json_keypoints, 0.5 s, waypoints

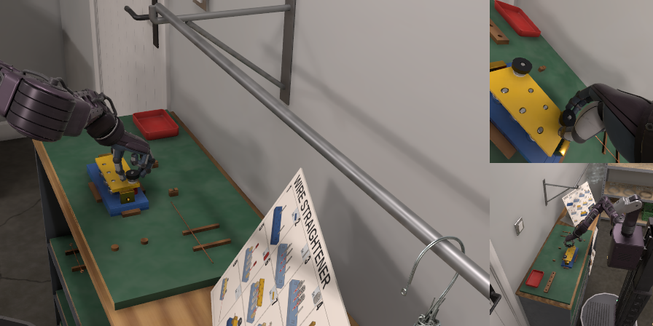R 409 -230 87, -1 -1 -100, 100 8 -1, 29, tips 12 18 105, 20 60 105, 4 59 105, -8 36 47, -18 35 43. Base. Camera -47 -1505 841, 44 76 -47, 87 -48 3
{"arm": {"points": [410.6, -229.3, 207.1, 384.7, -232.1, 87.5, 433.8, -228.2, 86.9], "thumb": [12.1, 17.6, 104.6], "index": [19.7, 59.7, 105.2], "middle": [4.3, 59.2, 104.6], "ring": [-8.4, 36.1, 47.0], "little": [-18.0, 34.6, 43.1]}, "base": [0.0, 0.0, 0.000]}

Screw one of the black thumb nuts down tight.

{"arm": {"points": [410.0, -229.5, 207.2, 392.1, -249.1, 87.4, 426.4, -211.2, 86.9], "thumb": [12.2, 16.6, 104.5], "index": [19.7, 61.5, 105.2], "middle": [5.4, 61.1, 104.7], "ring": [-8.3, 32.5, 52.5], "little": [-18.2, 32.8, 49.0]}, "base": [-0.4, -0.9, 0.000]}
